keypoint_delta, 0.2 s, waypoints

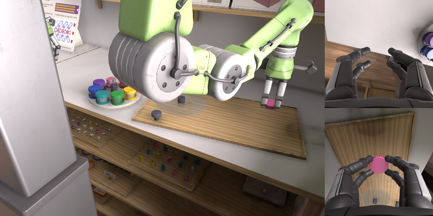R 337 376 662, 1 100 0, -43 1 -90, 25, tips 19 -20 145, 18 21 145, -18 21 145, -18 -21 145. L -462 342 949, 0 100 0, 96 0 -29, 40, tips 18 28 147, 18 -28 147, -18 -28 146, -18 28 147. Base. Camera 1277, 0 52 86, 100 -1 0

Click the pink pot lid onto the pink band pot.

R456492524489501487505501512t499523490i500465483m500466483r500535483 L500500500504500499496500502t500500500i500500500m500500500r500501500 B500500500
